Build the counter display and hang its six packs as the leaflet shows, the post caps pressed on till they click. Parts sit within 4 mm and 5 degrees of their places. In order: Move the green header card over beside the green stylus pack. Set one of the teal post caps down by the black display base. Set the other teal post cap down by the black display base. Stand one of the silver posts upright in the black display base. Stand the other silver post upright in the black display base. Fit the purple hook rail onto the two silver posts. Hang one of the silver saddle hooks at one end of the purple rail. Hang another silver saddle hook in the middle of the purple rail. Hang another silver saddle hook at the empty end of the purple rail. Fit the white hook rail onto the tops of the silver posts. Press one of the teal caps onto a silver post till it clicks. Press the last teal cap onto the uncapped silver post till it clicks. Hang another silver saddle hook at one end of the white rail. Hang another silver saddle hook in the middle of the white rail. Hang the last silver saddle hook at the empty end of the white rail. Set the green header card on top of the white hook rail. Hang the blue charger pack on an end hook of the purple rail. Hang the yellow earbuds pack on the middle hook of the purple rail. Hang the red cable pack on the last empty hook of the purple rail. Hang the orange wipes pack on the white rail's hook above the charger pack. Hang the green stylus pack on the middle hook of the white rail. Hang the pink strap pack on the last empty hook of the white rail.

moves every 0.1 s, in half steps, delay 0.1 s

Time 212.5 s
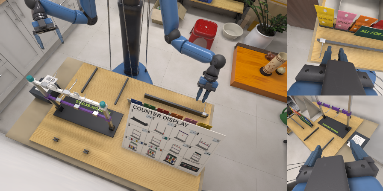C562 R385665412538556427411500454094e420675490 L594702351481581445406501534026e553668444

L562540496
L537536490
L512530485
L498520488500500500500
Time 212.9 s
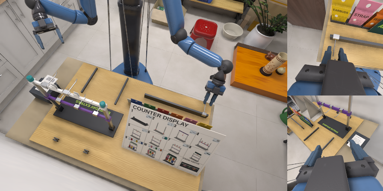C562 R385664412538556427411500454094e420675490 L606710350481581445406501534026e561663440

L498506494
hold
hold
hold
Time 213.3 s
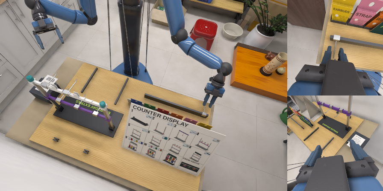C562 R385665412538556427411500454094e420675490 L605712349481581445406501534026e561662439

hold
L498508494
L494518489
L492526484
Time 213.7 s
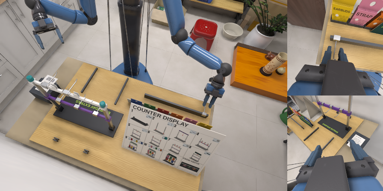C562 R385664412538556427411500454094e420675490 L605713348481581445406501534026e561662439

L493530479
L494526481
L495518485
L497510492
